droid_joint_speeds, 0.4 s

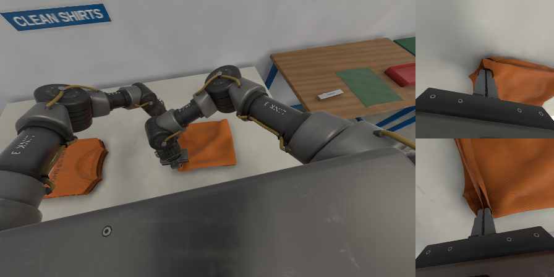R joints 74 -16 -114 89 -72 -19 19, 360 75 62, 8 -1 -100, -7 -100 0, 2. L joints 75 9 -116 63 -47 8 -37, 570 79 30, -2 -26 -97, -7 -96 26, 2. Torso joints 852. Base. Head -12 62. Camera 113 -13 729, 46 -10 -88, -21 -98 0

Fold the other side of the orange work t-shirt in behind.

[0.01, 0.01, 0.01, 0.00, 0.00, 0.01, -0.01, 0.98, 0.10, -0.02, 0.01, 0.11, -0.12, -0.07, 0.10, 0.99, 0.000, 0.000, 0.000, 0.000, 0.00, 0.00]
